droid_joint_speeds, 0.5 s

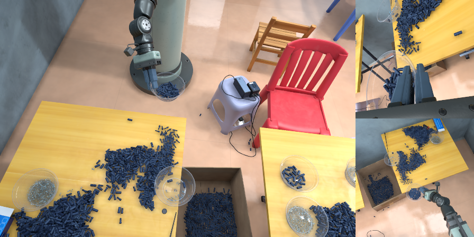R joints 2 68 23 7 46 -27 160, 697 53 664, 72 30 -63, -5 -87 -48, 10. Camera 1285 160 1377, -54 0 -84, -10 99 7

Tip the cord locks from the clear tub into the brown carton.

[-0.40, -0.20, -0.020, -0.005, 0.08, 0.30, 0.02, 0.91]
